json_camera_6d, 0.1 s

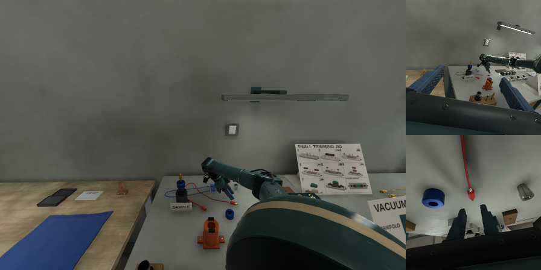R 152 318 720, 59 80 14, 18 -30 94, 29. L -344 168 102, 39 -22 89, 92 15 -36, 110. Base. Head -51 18. Camera 592, 0 -95 -32
{"right": {"position": [0.152, 0.318, 0.720], "rotation": [-0.790, 0.522, 0.320, 0.181, -0.300, 0.936], "gripper": 0.029}, "left": {"position": [-0.344, 0.168, 0.102], "rotation": [0.054, -0.963, -0.265, 0.920, 0.151, -0.362], "gripper": 0.110}, "base": [0.000, 0.000, 0.000], "head": [-0.888, 0.321]}

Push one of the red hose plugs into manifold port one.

{"right": {"position": [0.156, 0.345, 0.728], "rotation": [-0.754, 0.539, 0.376, 0.241, -0.306, 0.921], "gripper": 0.029}, "left": {"position": [-0.344, 0.169, 0.102], "rotation": [0.054, -0.963, -0.265, 0.919, 0.152, -0.363], "gripper": 0.110}, "base": [0.000, 0.000, 0.000], "head": [-0.888, 0.321]}
